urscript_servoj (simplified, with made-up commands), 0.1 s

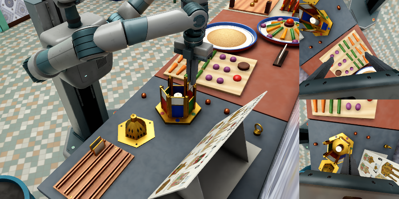R joints 121 -3 -107 56 -55 93 -39, 655 78 184, 0 0 -100, 100 9 0, 3. L joints 151 51 -124 105 -52 98 -64, 482 340 241, 0 0 -100, -94 34 0, 128. Torso joints 486. Base. Camera 1076 -572 794, -53 52 -67, 75 66 -8
right: servoj([2.1157, -0.0546, -1.8632, 0.9807, -0.9524, 1.6309, -0.6849])
right: rq_move(249)
left: servoj([2.6362, 0.8892, -2.1717, 1.8397, -0.9141, 1.7040, -1.1235])
left: rq_move(0)
set_torso([0.486])
set_base([0.000, 0.000, 0.0000])

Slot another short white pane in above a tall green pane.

right: servoj([2.1095, -0.0483, -1.8663, 0.9994, -0.9569, 1.6175, -0.6769])
right: rq_move(255)
